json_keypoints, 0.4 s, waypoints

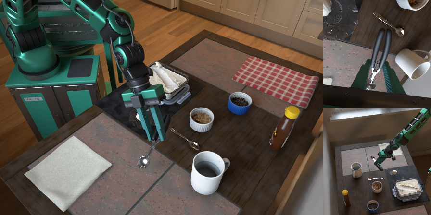R 755 442 849, 45 25 -86, 40 81 44, 35. Camera 1277 411 1506, -70 6 -71, 9 100 0
{"arm": {"points": [701.8, 412.7, 952.5, 744.5, 420.4, 837.3, 766.1, 464.4, 861.2]}}

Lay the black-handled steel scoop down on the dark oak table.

{"arm": {"points": [761.9, 399.6, 922.0, 808.1, 381.4, 810.5, 810.5, 425.9, 813.1]}}
